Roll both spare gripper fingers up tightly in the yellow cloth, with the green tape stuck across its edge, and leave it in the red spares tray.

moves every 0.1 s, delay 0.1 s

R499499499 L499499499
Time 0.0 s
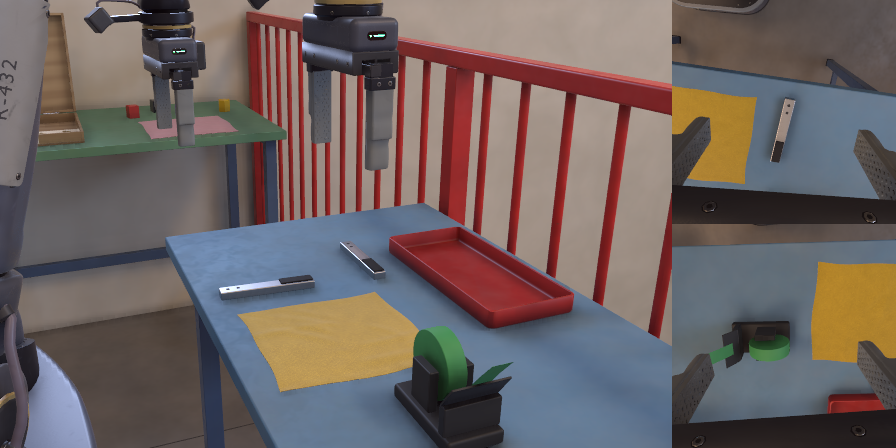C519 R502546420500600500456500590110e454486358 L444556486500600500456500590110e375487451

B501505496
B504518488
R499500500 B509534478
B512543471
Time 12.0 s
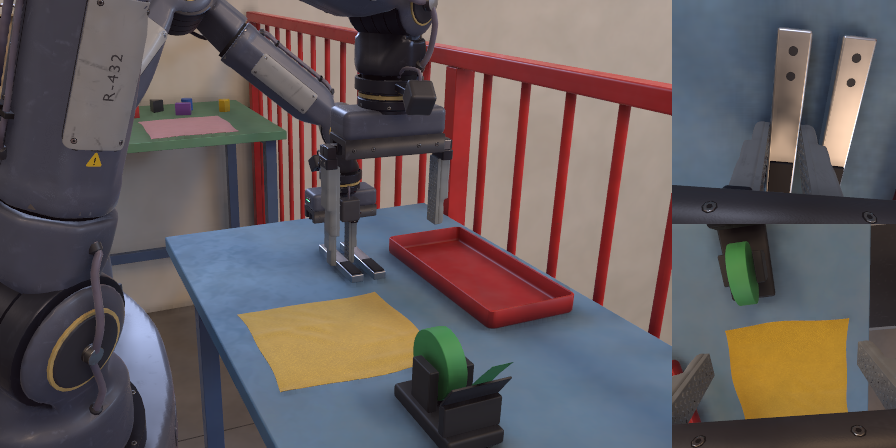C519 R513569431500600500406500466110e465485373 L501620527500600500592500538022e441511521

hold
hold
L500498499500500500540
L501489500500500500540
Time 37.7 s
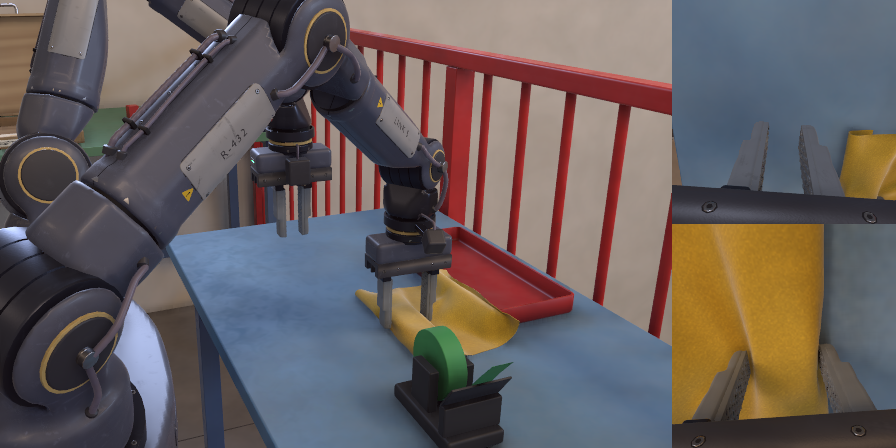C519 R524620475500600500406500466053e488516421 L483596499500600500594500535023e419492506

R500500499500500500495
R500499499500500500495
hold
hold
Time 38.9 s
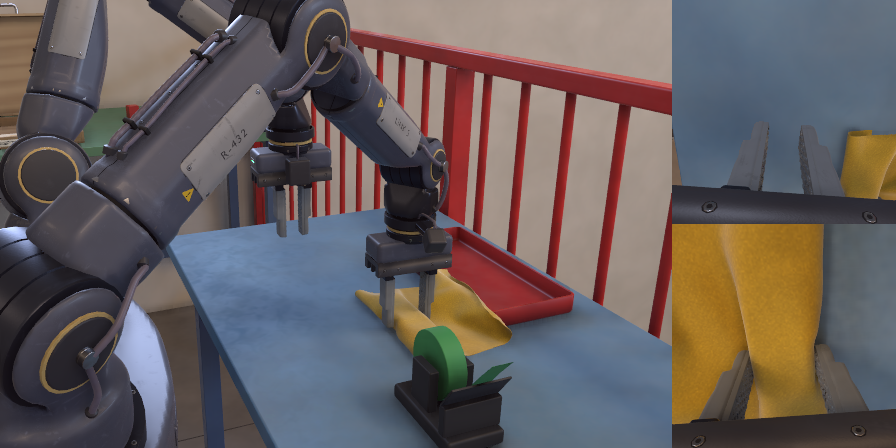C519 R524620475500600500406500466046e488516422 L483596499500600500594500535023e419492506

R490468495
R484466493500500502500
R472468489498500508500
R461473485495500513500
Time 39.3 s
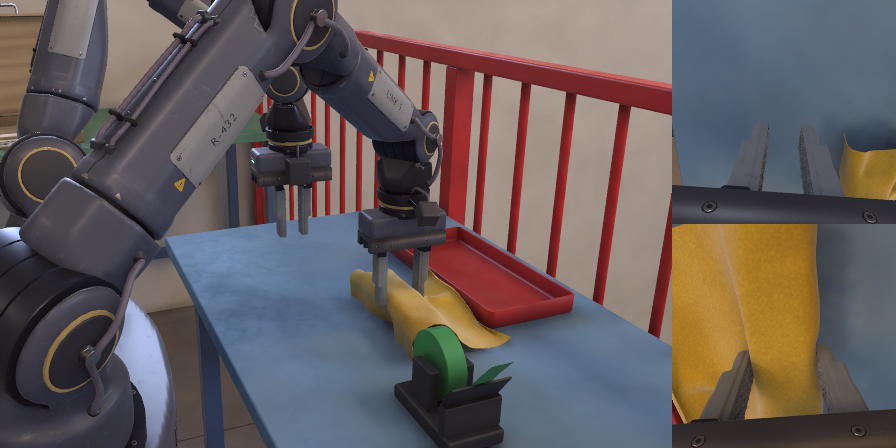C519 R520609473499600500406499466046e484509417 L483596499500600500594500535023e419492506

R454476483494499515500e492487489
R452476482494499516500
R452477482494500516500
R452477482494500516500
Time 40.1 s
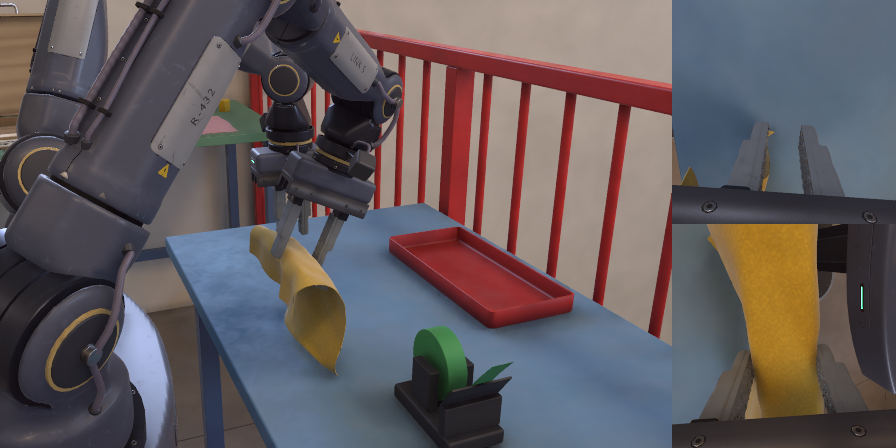C519 R484590460460590485415457469046e479499406 L483596499500600500594500535023e419492506

R489494495
R496497498
hold
hold
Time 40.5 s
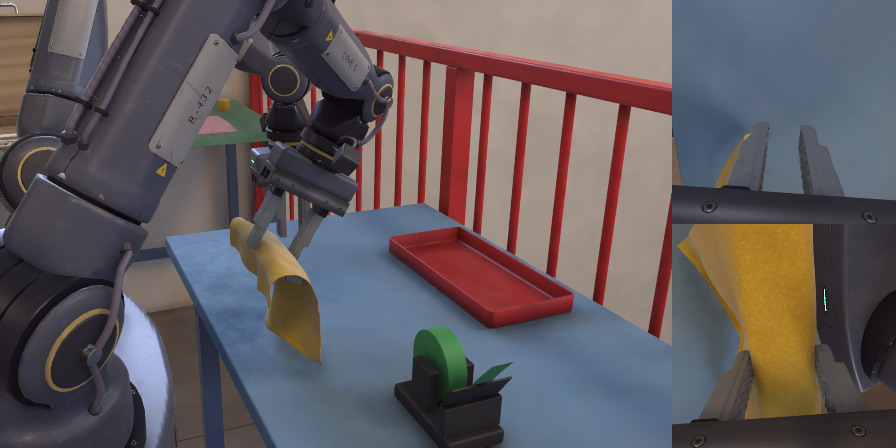C519 R478587457453587483419450470046e479498405 L483596499500600500594500535023e419492506

hold
hold
hold
hold
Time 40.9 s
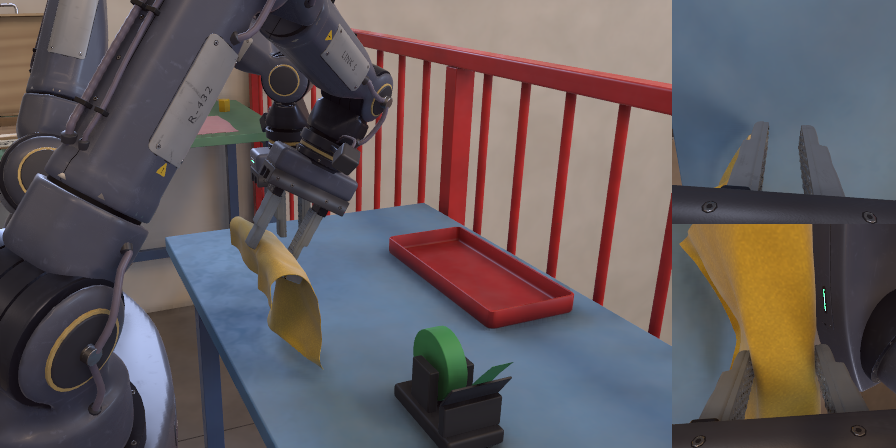C519 R478587458453587483419450470046e479498405 L483596499500600500594500535023e419492506

hold
hold
hold
hold
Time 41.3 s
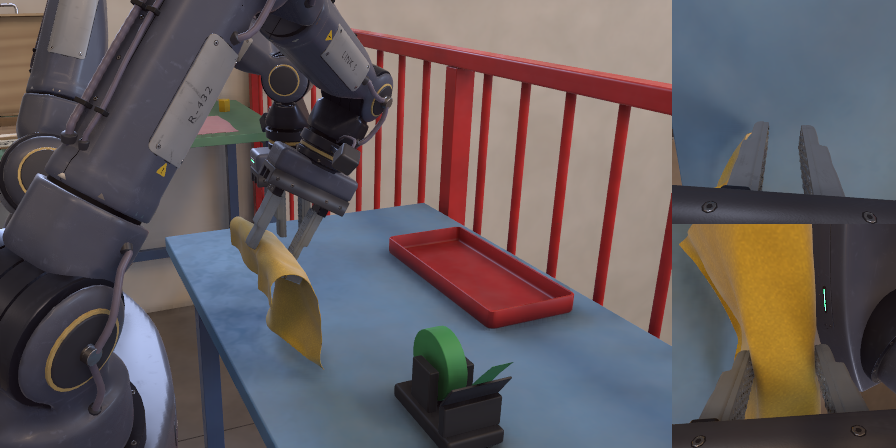C519 R478587458453587483419450470046e479498405 L483596499500600500594500535023e419492506

hold
R506507501499500504500
R513515504497500508500
R520521506496500511500
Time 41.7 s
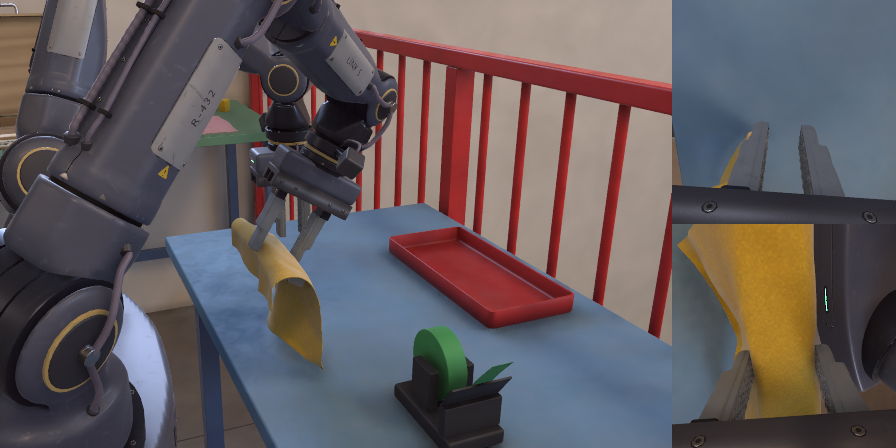C519 R480589458450585482420447470046e480499406 L483596499500600500594500535023e419492506

R522523507496500511500
R523523508497500510500
R524522508497500509500
R527521509498500507500e519540520
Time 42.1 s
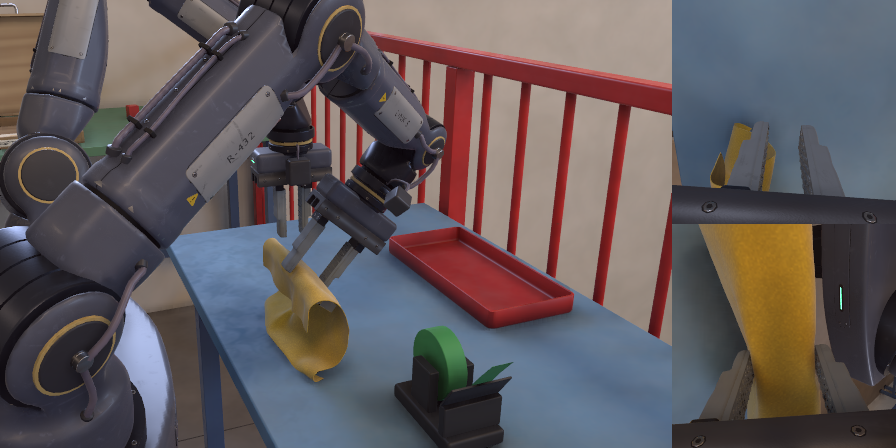C519 R489599462438575477430434474046e491513415 L483596499500600500594500535023e419492506

R527519509498501505500
R526517509499500503500
R526517508
R525516508500500501500
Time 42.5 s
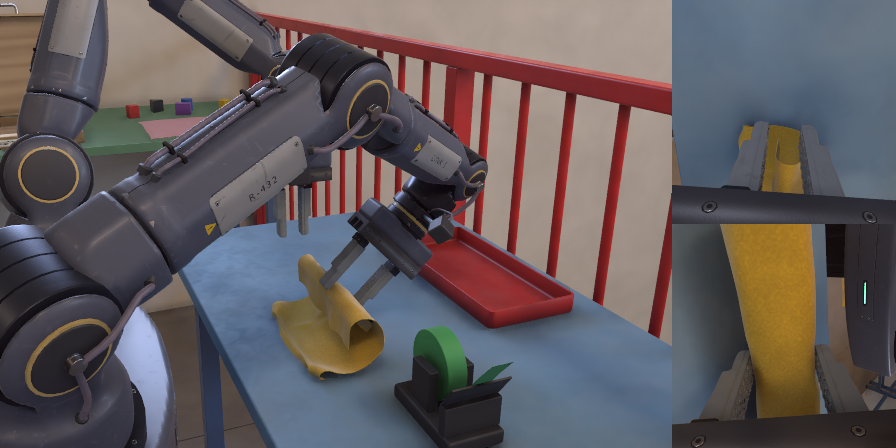C519 R501607466433570475435428476046e498530422 L483596499500600500594500535023e419492506

R523515507500500499500
R517513505502500494500
R510510503505500488500
R503508501507500482500
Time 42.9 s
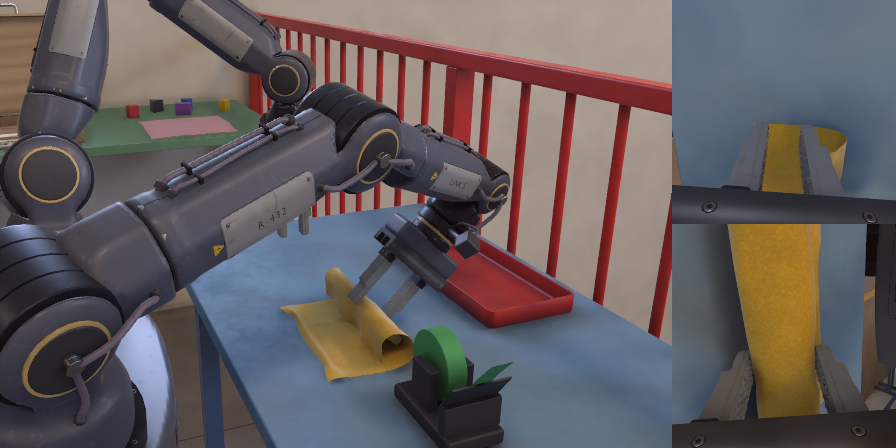C519 R510614469437574476431432474046e501543426 L483596499500600500594500535023e419492506

R498506499508500477500
R497505498509500475500
R497504497509500475500
R498505497509500476500
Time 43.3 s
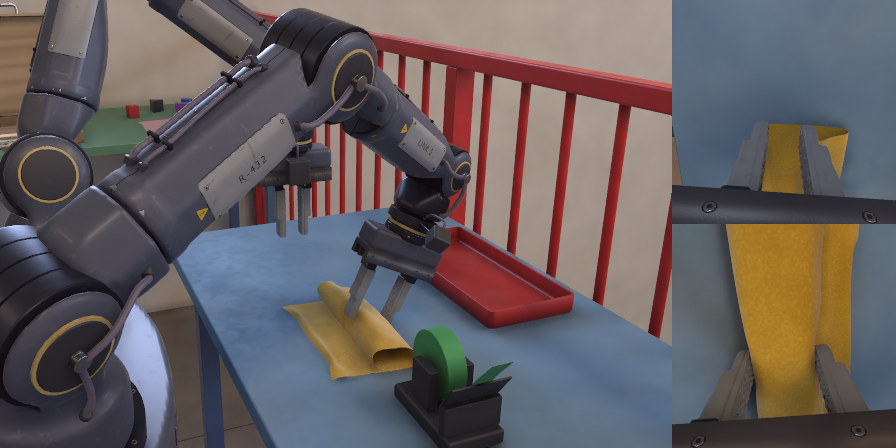C519 R510617469464592487413462468046e494524422 L483596499500600500594500535023e419492506

R498505499509500476500 L500499499
R498504499508500479500
R498502499506500484500e475483502
R499501499503500492500
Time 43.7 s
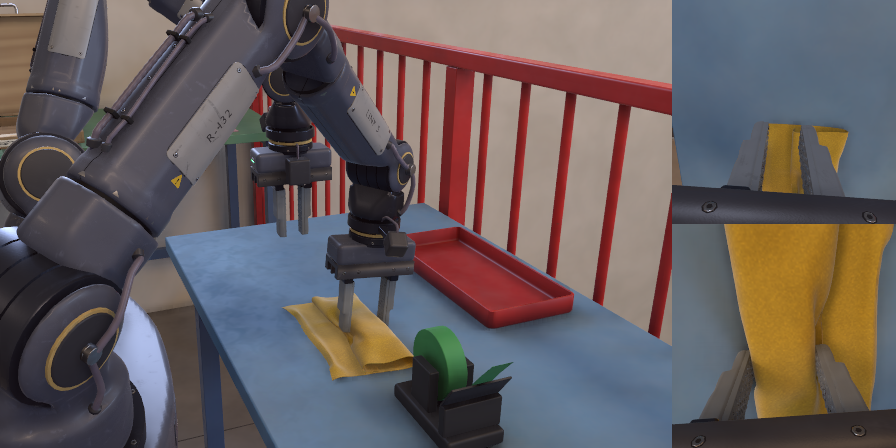C519 R509620469495600498406495465046e483510419 L483596499500600500594500535023e419492506

R499500499501500497500
hold
hold
R500500499500500500515
R500500499500500500510
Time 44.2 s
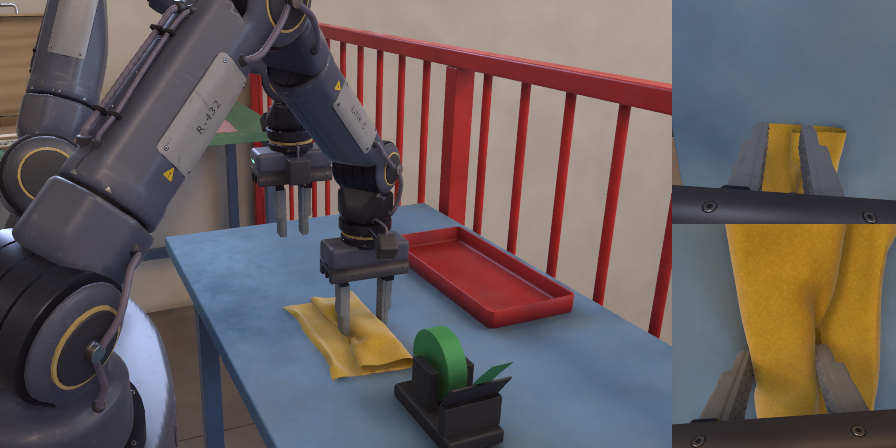C519 R509620469500600500406500465046e479507420 L483596499500600500594500535023e419492506

hold
hold
R499500500
hold
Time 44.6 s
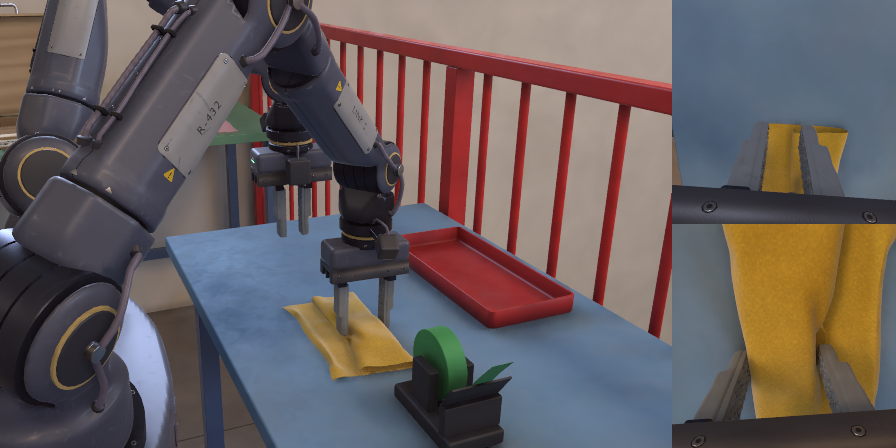C519 R509620469499600500406499465056e479508420 L483596499500600500594500535023e419492506

R499498499
R500490498
R499481497500500499490 L499500497
R496474492500500499467 L500502490
